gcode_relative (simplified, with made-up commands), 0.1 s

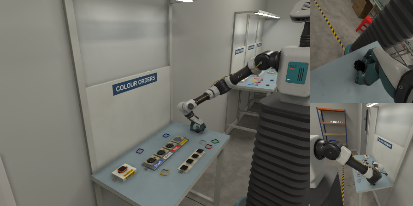R 192 -518 -1, 0 0 -100, -67 75 0, 20, tips 17 22 107, 17 69 108, 6 43 74, -10 40 66, -21 39 60. Base. Camera 1294 310 694, -61 -72 -33, -76 65 -4

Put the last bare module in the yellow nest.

G91 G1 X0.0 Y0.0 Z0.0 A0.0 B0.0 C0.0 S17.2
M100 (thumb) -0.4 1.6 -0.4
M100 (middle) 0.0 -0.4 -1.9
M100 (ring) 0.0 0.1 -1.9
M100 (little) 0.2 0.4 -1.3
